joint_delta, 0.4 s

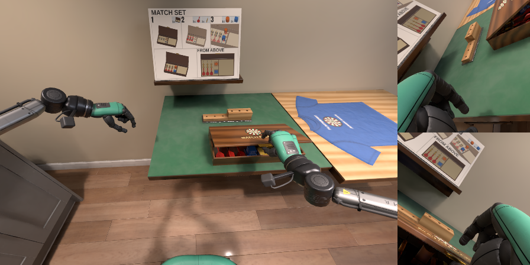R joints 47 83 -79 134 -35 -52 110, 476 -243 122, 68 5 -73, 73 4 68, 14, tips 15 26 125, 15 67 125, 6 43 74, -10 40 66, -21 40 59. L joints 65 67 -63 87 120 -51 -56, 551 274 131, 13 -22 -97, -52 82 -26, 10, tips 15 -29 124, 15 -65 126, 7 -43 74, -10 -40 66, -21 -39 60. Torso joints 273. Base. Head 0 39. Camera 126 -1 511, 72 0 -69, -1 -100 0

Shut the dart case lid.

R429451462435310440606497t500503499i500500500m500500500r500500499l500500500 L500500500500500500500499t500500500i500500500m500500500r500499500l500500500 B500500500
